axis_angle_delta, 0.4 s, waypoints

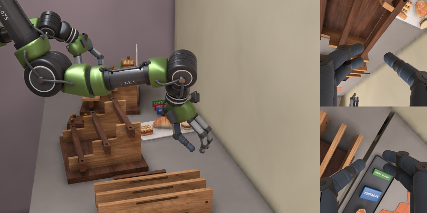R 615 -374 237, 41 -14 -90, 57 -73 37, 26, tips 0 -21 144, 12 22 146, -12 22 146. L 377 145 306, 40 -21 -89, 82 51 25, 30, tips 0 24 145, 12 -23 147, -12 -23 147. Base. Camera 308 -1334 753, 19 91 -37, 98 -21 0

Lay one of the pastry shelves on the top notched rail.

right position: -6.1 -0.4 -6.0; rotation: 0.49 0.47 -0.74 27.9; gripper: 2.7; thumb: 0.0 -0.2 0.1; index: 0.0 0.0 0.1; middle: 0.0 0.0 0.1
left position: 0.0 0.0 0.0; rotation: 0.89 -0.40 -0.23 0.1; gripper: 3.0; thumb: 0.0 0.0 0.0; index: 0.0 0.0 0.0; middle: 0.0 0.0 0.0
base: 0.0 0.0 0.0
